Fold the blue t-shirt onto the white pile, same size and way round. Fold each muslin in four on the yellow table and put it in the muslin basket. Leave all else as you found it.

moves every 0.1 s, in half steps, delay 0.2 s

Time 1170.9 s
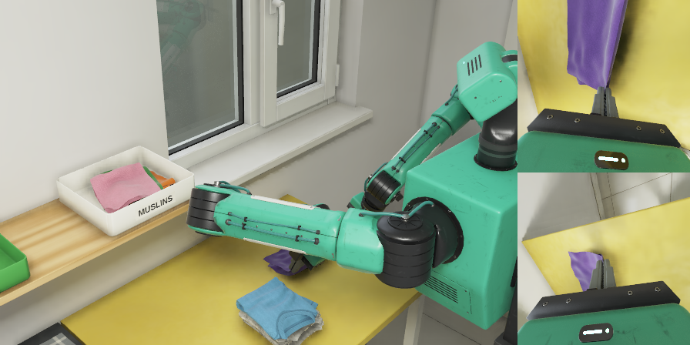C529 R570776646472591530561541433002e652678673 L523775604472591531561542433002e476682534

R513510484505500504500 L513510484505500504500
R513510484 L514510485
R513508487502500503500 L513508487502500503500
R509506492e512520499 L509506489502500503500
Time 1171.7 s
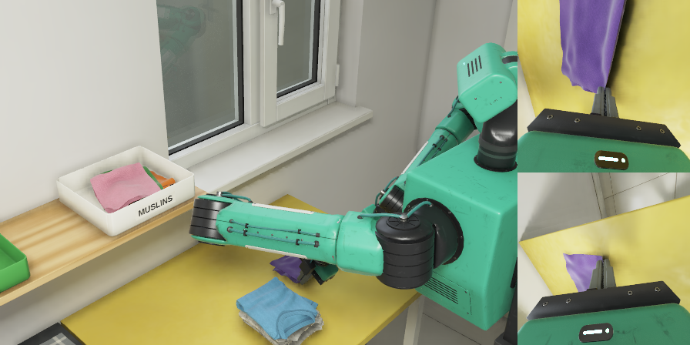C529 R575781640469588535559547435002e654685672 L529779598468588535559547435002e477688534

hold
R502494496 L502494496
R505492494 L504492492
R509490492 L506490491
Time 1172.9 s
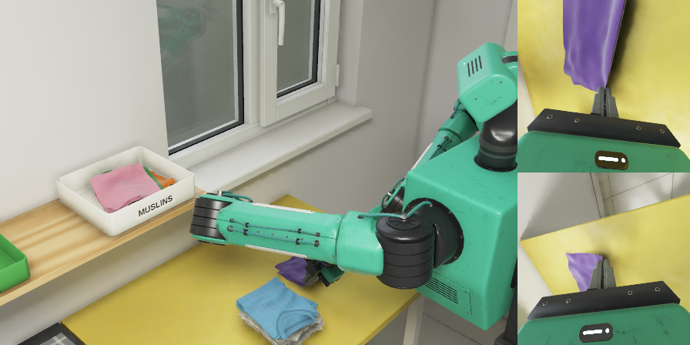C529 R579779636469588535560547435002e655686672 L532778594468588535559547435002e477688534

R507506493 L508506490
R504504495
hold
hold
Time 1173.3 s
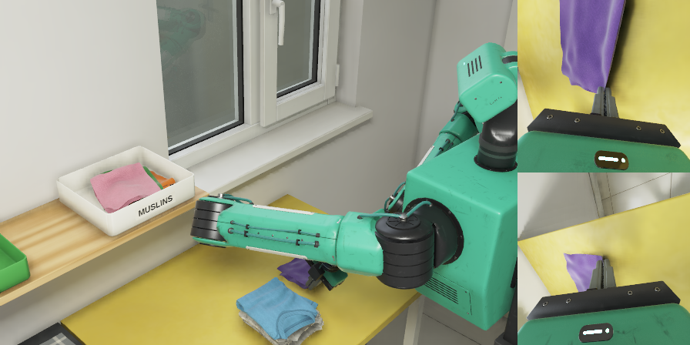C529 R580781634469588535560547435002e655688672 L534779592468588535559547435002e478689535

hold
hold
R502498499
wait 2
R500498500500500500540 L501500497500500500540
R500498500500500500540 L501500497500500500540
R502498499500500500540 L501498497500500500540
L502498499500500500523
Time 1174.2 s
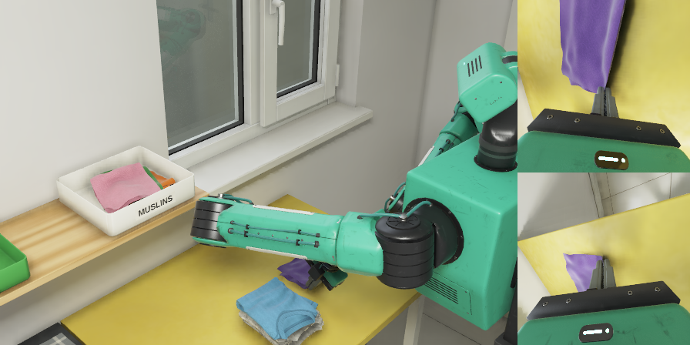C529 R580781634469588535560547435008e655688672 L534779592468588535559547435004e478690535

hold
R514514485496500498500
hold
hold
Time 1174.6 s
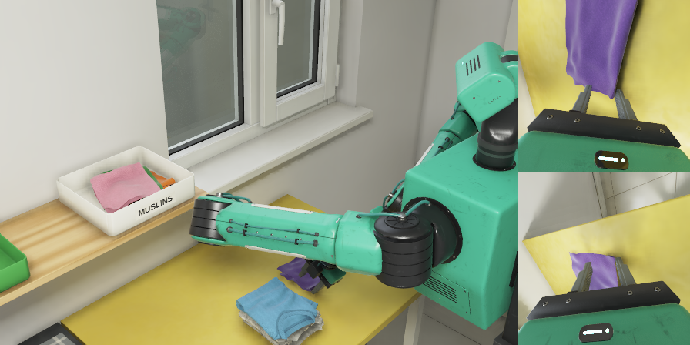C529 R579779636467587537559549436045e656687673 L533778594467588535559548435046e478689535

R515514483 L511508488
R522506475 L518502480
R527496469e501494502 L523492474
R522484475494496492500 L521482478497498495500
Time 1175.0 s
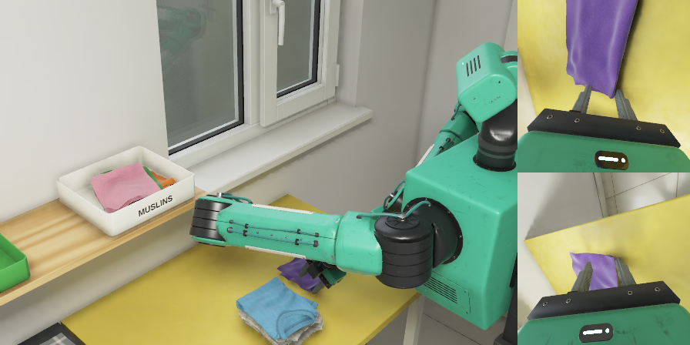C529 R579779636467587537558550436046e656687672 L533778593467587536559549436046e478689535

R511470488494494492500 L513472487498494494500
R504462495494490487500 L509468492499488491500
R502458496493486486500 L511464495497484488500e494480495
R501462497491484484500 L511464495495482486500
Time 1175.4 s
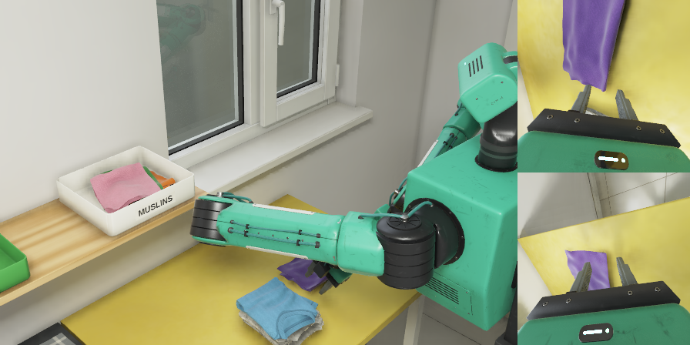C529 R583775631470590532563544436048e657684673 L537774589469589533563545437048e478688534

R499470498491482484500 L512468499498482487500
R494476502494478487500 L509478503501480487500
R489480505495476489500 L509484506502476489500
R482482510495476486500e492478498 L510486508502474492500
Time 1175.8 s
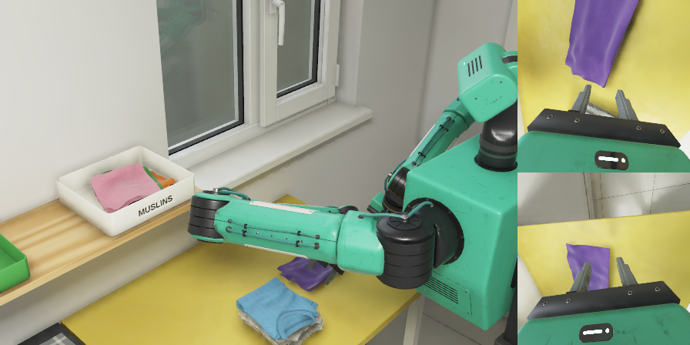C529 R583767631477595523576532443048e657674673 L539767589475593528575537445048e476685533

R476484511495474486500e493490500 L511486512502476492500
R469486514494472487500 L513486515503474491500
R465486517494472487500 L515486514503472491500
R459486518494472487500 L516488516502472489500e506506513
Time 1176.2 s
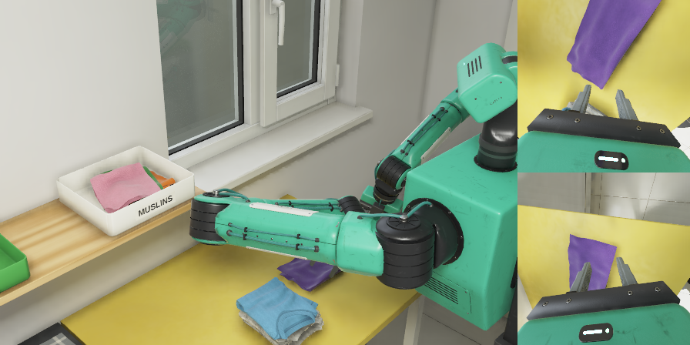C529 R578764634483597515588522458048e656668673 L541764592477594524587532461048e477687533

R456488518494472487500 L515490519502472489500
R460490516494472487500 L515492519503472491500
R461490514494470487500 L517494518503472491500
R464492510492470488500 L516496516505472489500
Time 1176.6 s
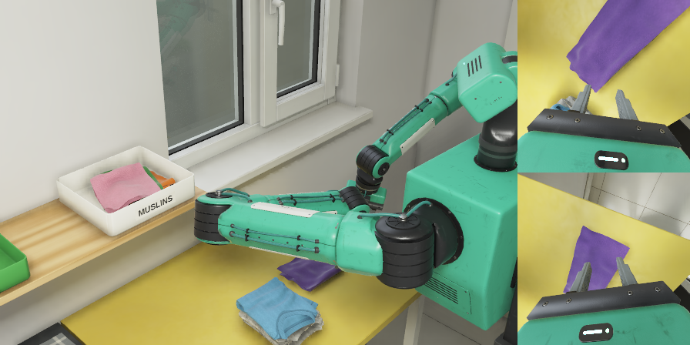C529 R569761638490599507597511477048e649664672 L545761596479596521595524482048e479688536

R465496505492472488500 L516498516505472489500
R470498499493470490500 L514498517503472491500
R475500495493470493500 L513500515503472493500
R475502493492470496500e472508495 L513502515504472495500
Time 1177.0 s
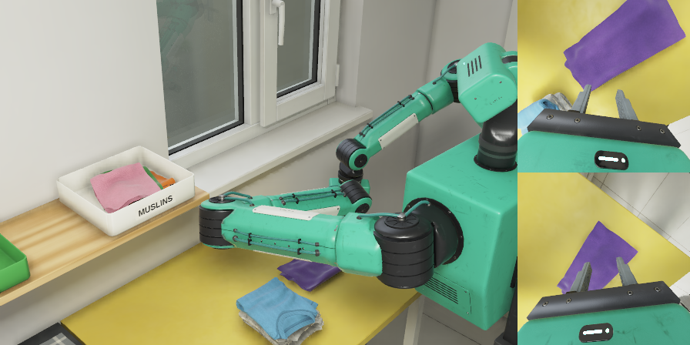C529 R561760641499600500600501499048e641663671 L548761600483597519598517504048e481693539

R476506490493470497500e465510492 L513504515504472495500
R475508488493470497500 L511506516503472493500
R475510488493472497500 L511510516503474493500e512518511
R475512488492472498500 L510510515504474495500e510512510
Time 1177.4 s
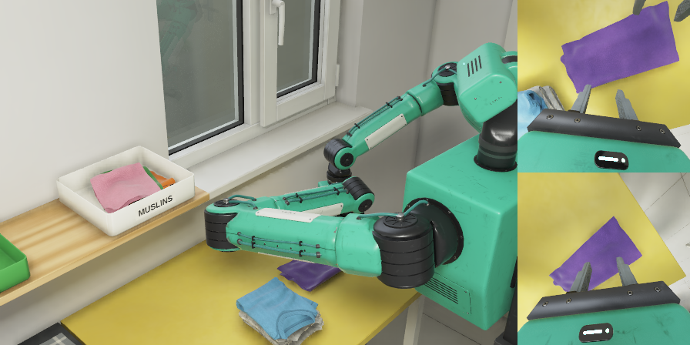C529 R556761639503600494597498523048e634665669 L551762604483597517596512525048e484697542

R475514485492474498500 L512510514504474495500
R477514484493474497500 L512512514504476495500
R477514484493476497500 L509512513504478495500
R477516484494478499500 L506512513504478495500
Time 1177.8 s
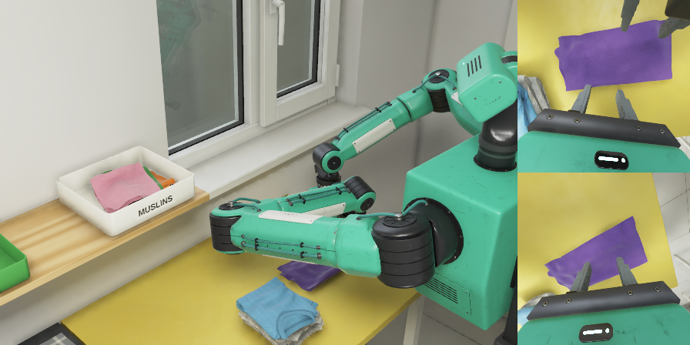C529 R550764637507599489591499542048e628669668 L553764607484597516589507544048e486700545

R480516485496478498500 L508512512504480495500
R483514485496480498500 L510512510504482495500
R484514484494482499500 L507512510502482496500
R485514486494482499500e475514488 L507512510502484496500
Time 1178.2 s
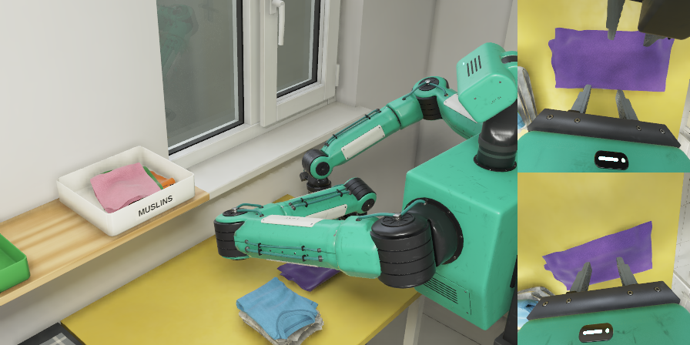C529 R545768634511598486582499558048e621674666 L554767610485598516581503558048e489705546

R487512487497486499500 L506508508503488498500
R493506490499492498500 L502504503502492499500
R499500496500498500500
hold
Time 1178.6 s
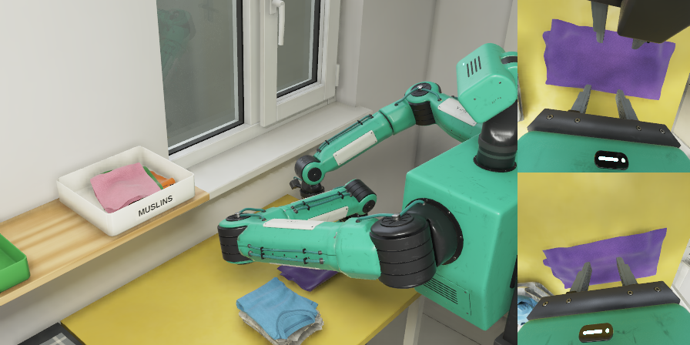C529 R542771631514598484574500567048e616677663 L555770613486598515574500567048e491709547

hold
R502502499 L502504499
R502508499 L502508499
R501512497 L502510499
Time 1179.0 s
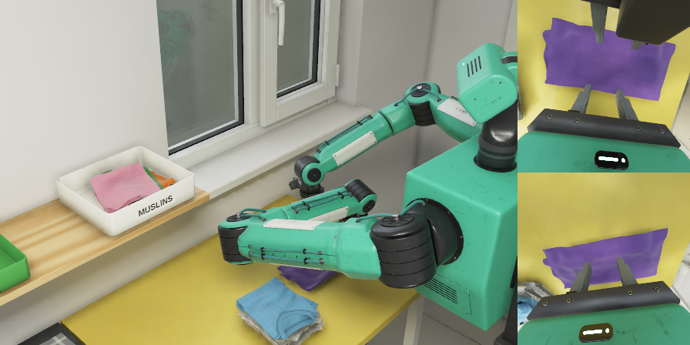C529 R542771631514598484574500567048e615677663 L556770613486598515574500567048e491709547

R501514497 L502512499
R502516496 L503516501
R501516494 L503518501e504504502
R501518494 L503518501
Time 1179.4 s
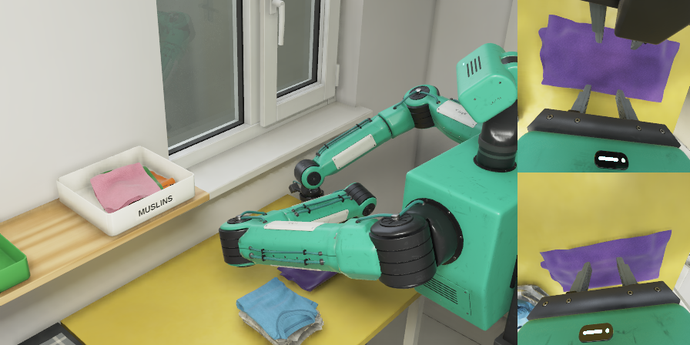C529 R542774631514598484574500567048e615679663 L556773613486598515574500567048e492710547

R501518494 L502518499
R502516496 L502518499
R501514497 L502516499
R501512497 L502512499
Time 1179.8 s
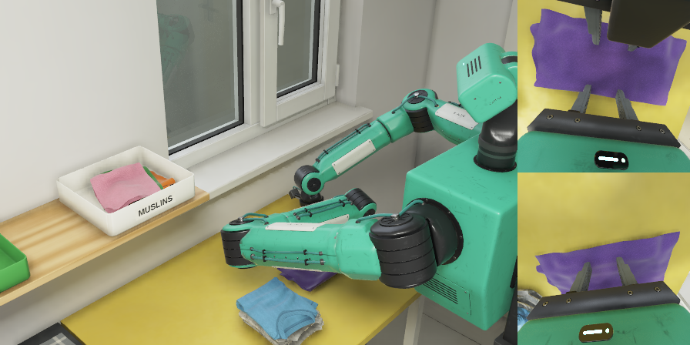C529 R542779630514598484574500567048e614682662 L556777613486598515574500567048e493712547

R502508496 L500508500
R503504498
R502500499
hold
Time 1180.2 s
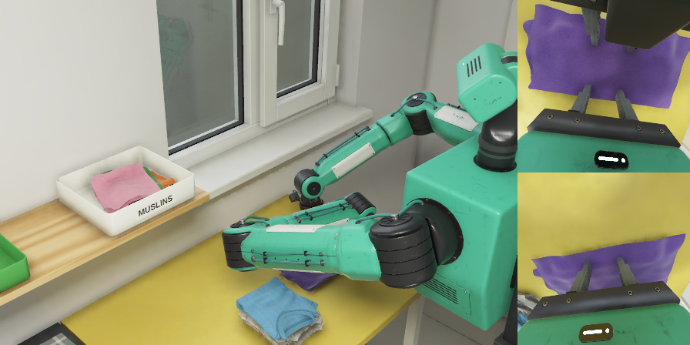C529 R542781630514598484574500567048e614684662 L556780614486598515574500567048e493714547

hold
R501500497 L502502499
R501504497 L502504499
R502506499 L501504497
R502504499 L501504497
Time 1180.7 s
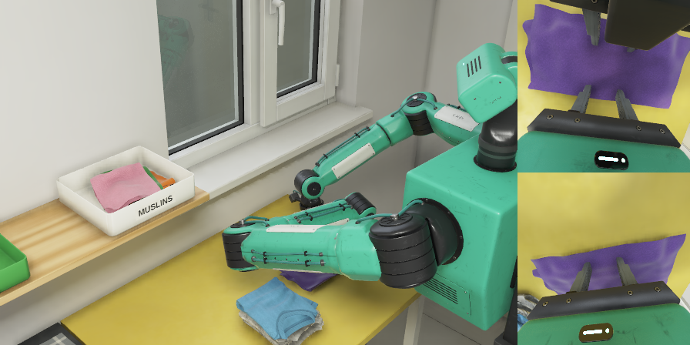C529 R542782630514598484574500567048e614684662 L556780614486598515574500567048e493714547

hold
hold
R502506499500500500497 L500502500500500500497
R502506499500500500496
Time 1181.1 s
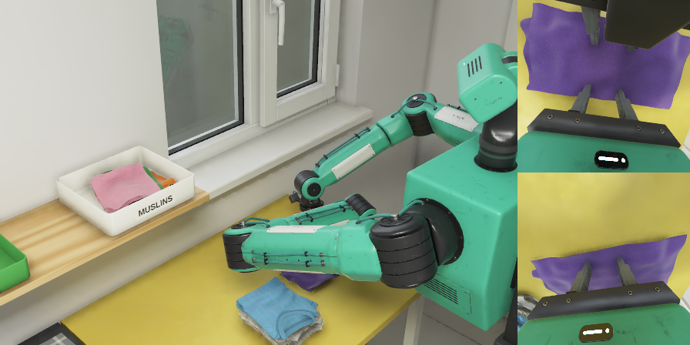C529 R542782630514598485574500567048e614685662 L556781613486598515574500567048e493714546

hold
R502506499500500500497 L501502497500500500497
hold
R502506499500500500497 L501502497498500501497
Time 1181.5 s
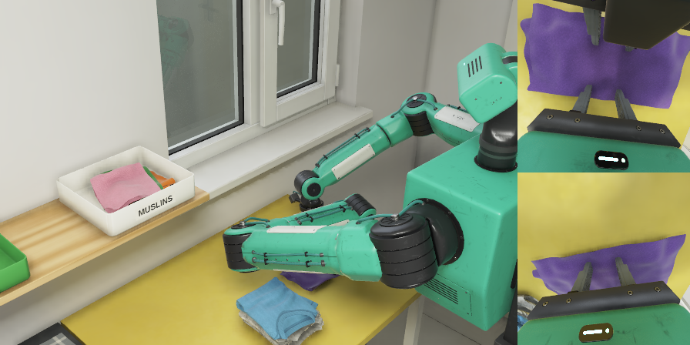C529 R542782630514598485574500567041e613685662 L556781614486598516574500567042e493714546

hold
R502506499500500500497 L499502498500500500497
hold
R502506499500500500497 L501502497500500500497
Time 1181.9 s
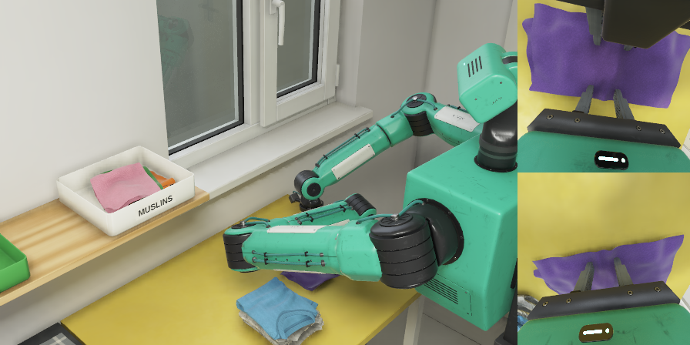C529 R542782630514598485574500567036e613685662 L556781614486598515574500567036e494714546

hold
R502506499500500500497 L502502499498500501497
hold
R502506499500500500497 L501502497500500500497
